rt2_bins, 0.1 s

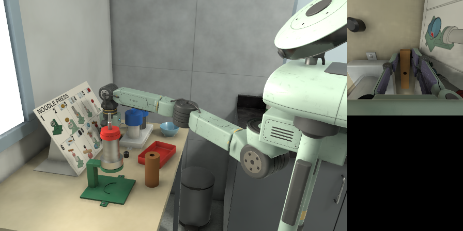R 928 -23 25, 0 0 -100, 91 42 0, 34. Base. Camera 45 782 644, 52 -77 -37, -82 -57 4

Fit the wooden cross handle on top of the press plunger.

0 129 128 127 128 128 128 184 128 128 128
